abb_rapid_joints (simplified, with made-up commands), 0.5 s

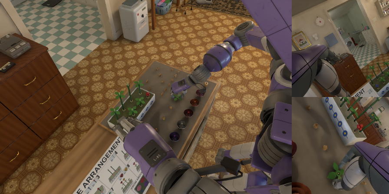R joints 72 56 -92 116 18 -50 52, 433 -162 32, 9 -14 -99, 86 50 0, 18, tips 15 24 124, 15 70 125, 6 43 74, -10 40 66. L joints 104 116 -52 124 125 -52 -6, 343 350 501, 40 -27 -88, -83 29 -47, 96, tips 15 12 123, 21 -106 124, 4 -106 125, -13 -107 122. Torso joints 486. Base. Camera 223 503 909, 33 -52 -78, -88 -46 -7
T_ROB_R: MoveAbsJ [71.7,55.6,-92.0,115.6,18.4,-50.1,52.0], v10, fine, tool0;
T_ROB_R: g_MoveTo 17.7;
T_ROB_R: Set_thumb [15.1,23.9,124.3];
T_ROB_R: Set_index [15.2,69.9,125.5];
T_ROB_R: Set_middle [6.3,43.2,74.1];
T_ROB_R: Set_ring [-10.0,40.2,65.6];
T_ROB_L: MoveAbsJ [103.6,115.7,-51.5,124.2,125.1,-51.7,-5.9], v10, fine, tool0;
T_ROB_L: g_MoveTo 96.0;
T_ROB_L: Set_thumb [15.0,12.0,123.1];
T_ROB_L: Set_index [21.1,-105.7,124.2];
T_ROB_L: Set_middle [4.0,-106.2,125.3];
T_ROB_L: Set_ring [-12.5,-106.9,121.5];
Set_torso [486.3];
Set_base [0.0,0.0,0.0];

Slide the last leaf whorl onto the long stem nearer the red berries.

T_ROB_R: MoveAbsJ [71.4,55.4,-91.9,115.2,18.0,-49.8,52.2], v10, fine, tool0;
T_ROB_R: g_MoveTo 13.4;
T_ROB_R: Set_thumb [15.1,26.7,124.3];
T_ROB_R: Set_index [15.3,65.5,124.6];
T_ROB_R: Set_middle [6.4,43.8,72.4];
T_ROB_R: Set_ring [-10.0,40.2,64.7];
